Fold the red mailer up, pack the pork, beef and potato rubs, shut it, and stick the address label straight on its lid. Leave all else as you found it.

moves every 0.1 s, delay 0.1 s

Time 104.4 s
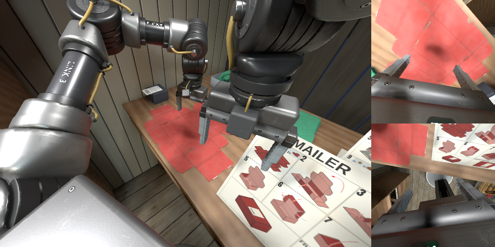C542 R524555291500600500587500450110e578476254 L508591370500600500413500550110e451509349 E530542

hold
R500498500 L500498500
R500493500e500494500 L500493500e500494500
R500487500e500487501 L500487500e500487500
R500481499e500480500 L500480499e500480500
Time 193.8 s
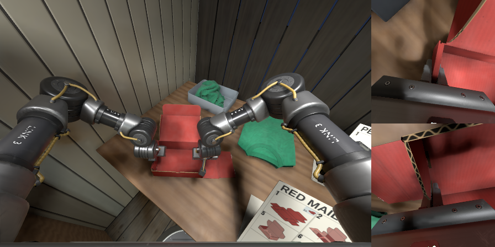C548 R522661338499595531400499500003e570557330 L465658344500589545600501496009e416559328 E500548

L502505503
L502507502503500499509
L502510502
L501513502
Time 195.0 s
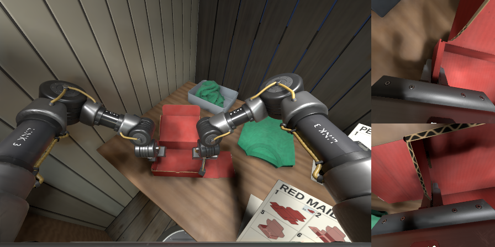C547 R522662339500595531400500500003e569558331 L465661345501591541600500496010e414561328 E500548

R500502503500500500500
hold
hold
L500504503507500500500
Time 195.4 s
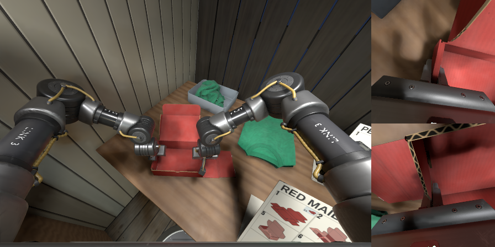C548 R523661339500595531400500500003e569557330 L465660344501591541600500496009e414560327 E500548

L500505506511501499500
L500508505510501499500
L500511504
hold
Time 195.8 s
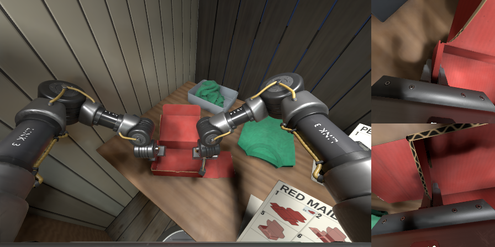C548 R522662339500595531400500500003e569557331 L465659346502589546600500496010e414561327 E500548

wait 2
L499509503506500500514
L499506503
L500503503
L500501503
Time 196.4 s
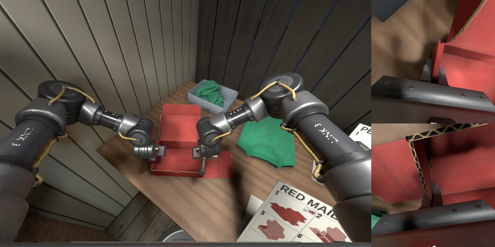C548 R523661338500595531400500500003e569557330 L465659345502589546600500496016e414561327 E500548

L499502503
L499503502
hold
hold
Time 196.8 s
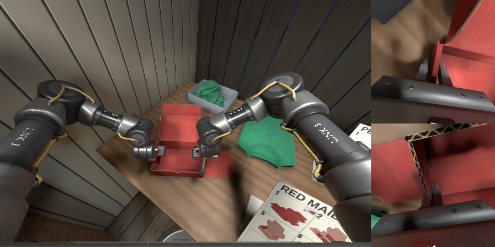C548 R523661338500595531400500500003e569557330 L465658346503587548600500495024e414561327 E500548

hold
L498504501502500504496
L497503501502500507500
L497503501502500509500
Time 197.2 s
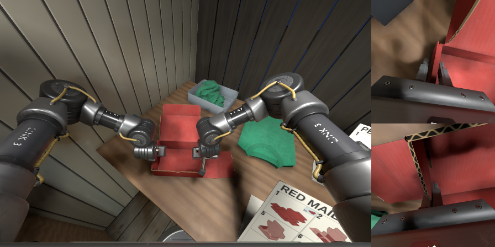C548 R523661338500595531400500501003e569557330 L465658346499587549600504494021e417560328 E500548

L497503501502499508496
L498503501502499506500
L498503501502499503496
hold
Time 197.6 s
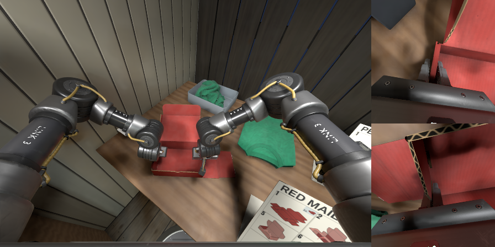C548 R522661338500595531400500500003e569557330 L464658346493587549599511494015e423560329 E500548

L498503502502499501496
hold
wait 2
L498506501501499502509
L498509501
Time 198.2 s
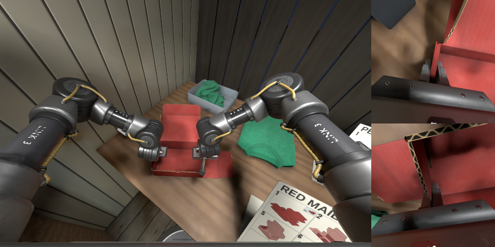C548 R523661338500595531400500500003e569557330 L464658346494587549599511494014e423560329 E500548

L498513502
L498516502
L498517502502499501509
L498519502
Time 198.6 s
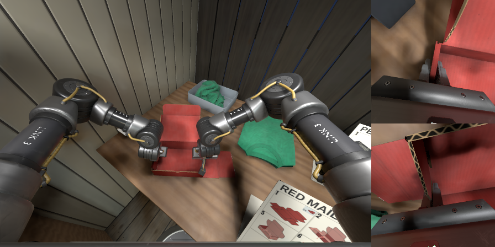C548 R523662339500595531400500500003e569558331 L464659346493588548599511494016e422561329 E500548

L498520503e510515499
L498521504
L498521505
L498522505
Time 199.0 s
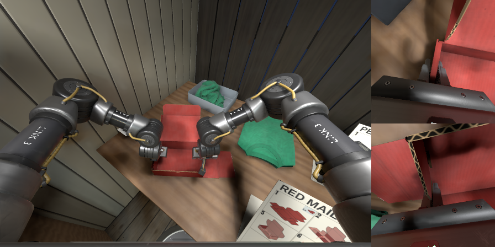C547 R523662339500595531400500500003e569558331 L464660346493589545599511494016e422561329 E500548

L498523505
R500502503500500500500 L500502503500500500500
L500502503500500500500
L500502504
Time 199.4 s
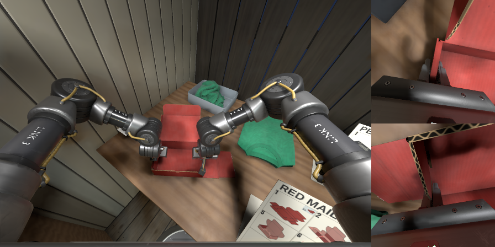C548 R523661339500595531400500501003e569557331 L464660345494591541599510494016e421560329 E500548

hold
hold
L500504500502500499500
L501505501505500495500
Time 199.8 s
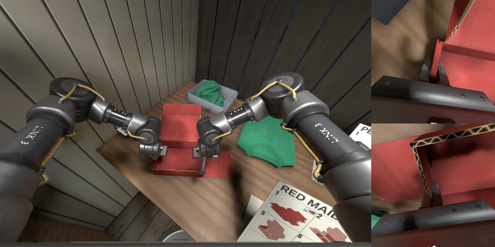C548 R523661339500595531400500501003e569557330 L465660346494590542599510494015e421560329 E500548

L501505502508500491500
L500508501508500492500
L499511500506500496509
hold
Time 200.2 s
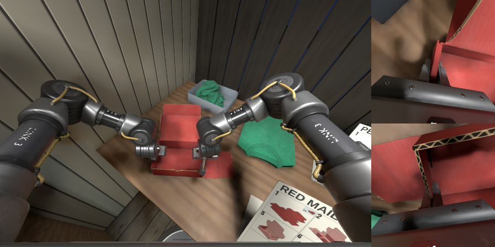C548 R523662339500595531400500500003e569557330 L465660346501589546600501495015e415561327 E500548

hold
hold
hold
hold
L497511500506501500509
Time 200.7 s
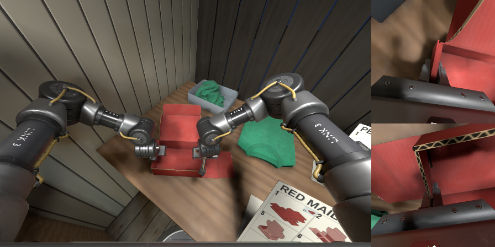C548 R523662339500595531400500501003e569557330 L465660346502589545600500495014e414561327 E500548

hold
hold
L498511500
hold
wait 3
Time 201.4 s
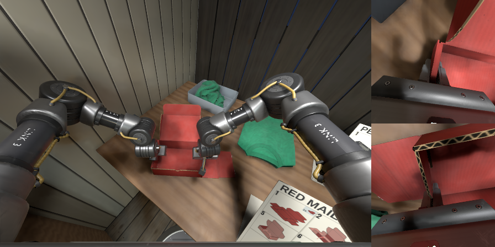C548 R523662339500595531400500501003e569557330 L465660346502589545600500495014e414561327 E500548

hold
hold
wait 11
R499502502499500500518 L498511500505501500492
hold
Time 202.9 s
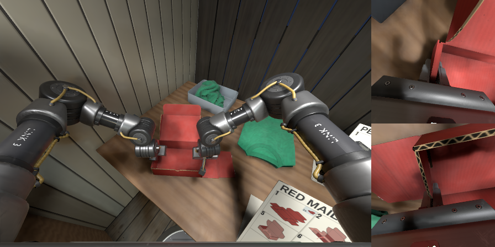C548 R523662339500595531400500501003e569557330 L465660346502589545600500495014e414561327 E500548

hold
hold
R499495500
R499476495497501500500
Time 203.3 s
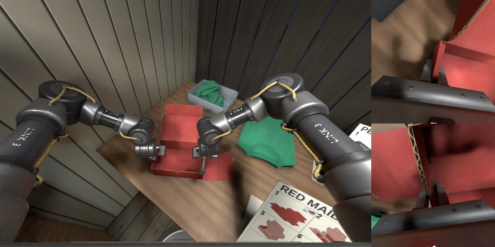C548 R523662339500595530400500500021e569558330 L466660346502590544600500495010e414561327 E500548

R498458490494503500500 L497511501507500500496
R499451490493503500500
R504456490493503500500
R522471493493502500500e524472495
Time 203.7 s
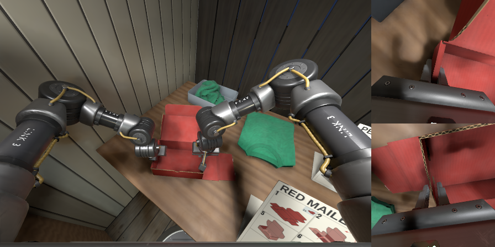C548 R522645335500597523400499504021e572543330 L466660346502590544600500495010e414561327 E500548

R539489496493501499500
R551501497494500500500
R553508498494499500500
R551518498493498500500
